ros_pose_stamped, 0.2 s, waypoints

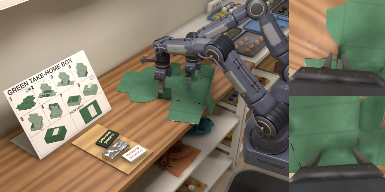R 509 -84 26, 0 -1 -100, 23 -97 0, 100. L 582 100 67, 0 0 -100, 23 -97 0, 28. Base. Camera -60 1496 1065, 39 -73 -56, -89 -46 -1
right_pose: {position: {x: 0.5088, y: -0.0845, z: 0.0259}, orientation: {x: 0.994, y: 0.114, z: -0.002, w: 0.003}}
right_gripper: {position: 0.1000}
left_pose: {position: {x: 0.5821, y: 0.0997, z: 0.0669}, orientation: {x: 0.994, y: 0.113, z: -0.001, w: 0.000}}
left_gripper: {position: 0.0284}
base: {forward: 0.0000, left: 0.0000, turn_left: 0.000}

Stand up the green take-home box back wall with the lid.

right_pose: {position: {x: 0.5088, y: -0.0850, z: 0.0112}, orientation: {x: 0.994, y: 0.114, z: -0.001, w: 0.002}}
left_pose: {position: {x: 0.5822, y: 0.0970, z: 0.0581}, orientation: {x: 0.994, y: 0.113, z: 0.000, w: 0.000}}
left_gripper: {position: 0.0155}
